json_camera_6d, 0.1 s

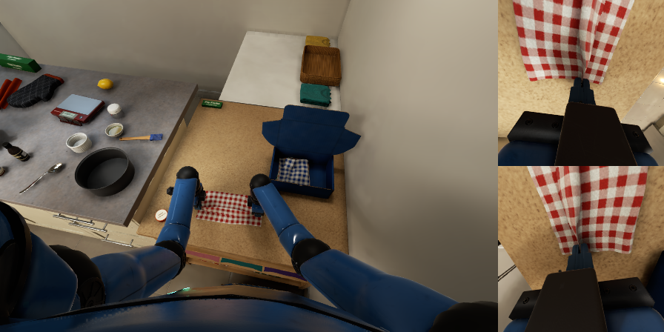R 39 207 959, -1 64 77, 12 -76 63, 2. L -227 179 978, -1 64 77, -12 77 -63, 2. Base. Head 7 56. Camera 945, 0 -56 -83
{"right": {"position": [0.039, 0.207, 0.959], "rotation": [-0.992, -0.100, 0.071, 0.123, -0.764, 0.634], "gripper": 0.002}, "left": {"position": [-0.227, 0.179, 0.978], "rotation": [0.992, 0.102, -0.071, -0.124, 0.765, -0.631], "gripper": 0.002}, "base": [0.000, 0.000, 0.000], "head": [0.120, 0.979]}

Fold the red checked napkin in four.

{"right": {"position": [0.040, 0.210, 0.967], "rotation": [-0.992, -0.102, 0.068, 0.123, -0.780, 0.614], "gripper": 0.005}, "left": {"position": [-0.227, 0.182, 0.986], "rotation": [0.992, 0.104, -0.069, -0.124, 0.782, -0.611], "gripper": 0.000}, "base": [0.000, 0.000, 0.000], "head": [0.120, 0.979]}
